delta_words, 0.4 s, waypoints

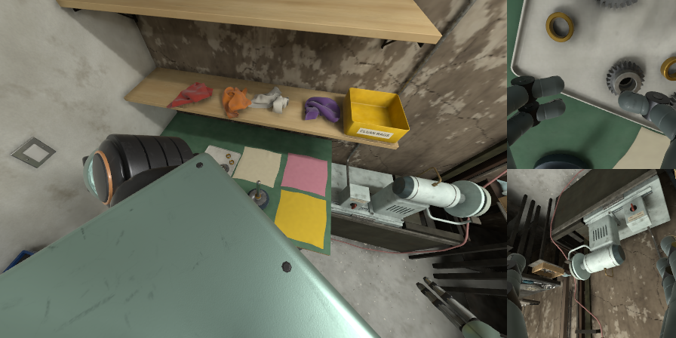R 491 527 -73, 42 82 38, -66 -1 75, 126, tips 0 -75 146, 12 74 147, -12 74 147. L -237 835 412, 0 100 0, -6 0 100, 46, tips 0 32 129, 12 -31 131, -12 -31 131. Base. Head 49 57. Camera 1689, 0 84 54, 100 0 0

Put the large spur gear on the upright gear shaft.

R right 0t500500500i500500500m500500500 L left 119 down 32 away 15 ccw 4 open 1t500500500i500501500m500500500 B500500500 E499500
